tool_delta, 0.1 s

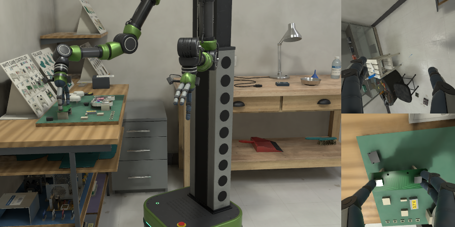R -497 397 1670, 0 100 0, -8 0 100, 95, tips 0 -56 146, 12 55 147, -12 56 147. L 46 344 1353, -17 81 -56, 25 59 77, 126, tips 0 75 145, 12 -74 147, -12 -74 147. Base. Camera 474, 0 26 97, 100 1 0

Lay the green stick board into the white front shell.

R489513465500500500485t500508501i500493501m500493500 L500500500 B500500500
